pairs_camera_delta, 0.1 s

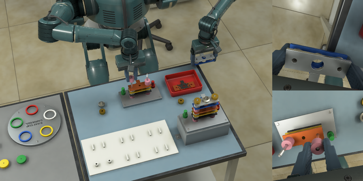R -19 -52 1845, 3 68 73, -96 23 -17, 22. L 304 -134 2045, 3 67 74, -96 22 -17, 93. Base. Camera 1454, -3 -67 -74

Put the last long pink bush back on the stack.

R: position x=-1 y=+4 z=+3 rotation rx=+0.1 ry=+0.0 rz=-0.1 grip=-5 | L: position x=+0 y=-1 z=+0 grip=-10 | base forward=+0 left=+0 turn_left=+0.0
